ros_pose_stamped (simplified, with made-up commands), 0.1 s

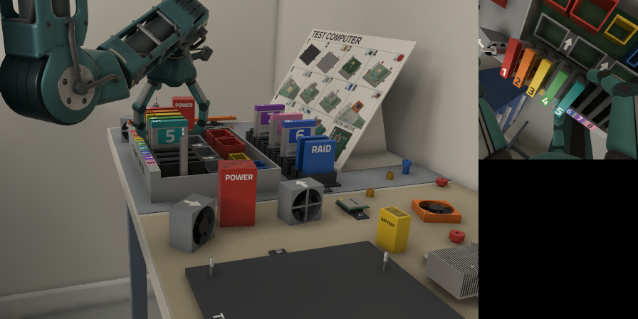R 229 305 105, -4 29 -96, 12 -95 -29, 142, tips 0 -116 131, 53 30 152, -52 30 152. Base. Camera 161 -608 331, 22 92 -32, 98 -22 3
pose: {position: {x: 0.2289, y: 0.3052, z: 0.1050}, orientation: {x: -0.988, y: -0.060, z: 0.010, w: 0.145}}
gripper: {position: 0.1415}
thumb: {thumb_x: 0.0000, thumb_y: -0.1160, thumb_z: 0.1311}
index: {index_x: 0.0525, index_y: 0.0303, index_z: 0.1523}
middle: {middle_x: -0.0525, middle_y: 0.0303, middle_z: 0.1524}
base: {forward: 0.0000, left: 0.0000, turn_left: 0.000}

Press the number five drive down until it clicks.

pose: {position: {x: 0.2290, y: 0.3052, z: 0.1050}, orientation: {x: -0.988, y: -0.060, z: 0.010, w: 0.145}}
gripper: {position: 0.1387}
thumb: {thumb_x: 0.0000, thumb_y: -0.1163, thumb_z: 0.1317}
index: {index_x: 0.0502, index_y: 0.0292, index_z: 0.1523}
middle: {middle_x: -0.0501, middle_y: 0.0291, middle_z: 0.1524}
